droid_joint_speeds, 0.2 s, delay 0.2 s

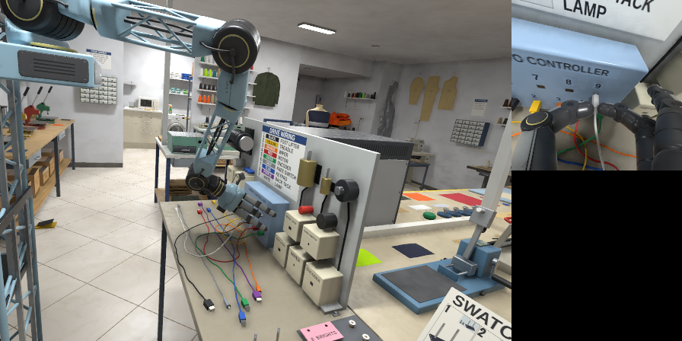R joints 28 90 23 111 -4 -72 50, 718 -40 133, 84 -10 -54, -2 -99 16, 4, tips 0 -17 159, 30 95 176, 0 11 162, -30 94 176. Torso joints 949. Base. Camera 230 -982 565, 43 87 -24, 90 -41 11

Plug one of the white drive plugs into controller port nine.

[0.00, 0.01, 0.00, -0.02, 0.00, 0.01, 0.00, 1.00, 0.000, 0.000, 0.000, 0.000, 0.000, 0.000, 0.000, 0.000, 0.000, 0.000, 0.000, 0.000, 0.000, 0.000, 0.000, 0.00]
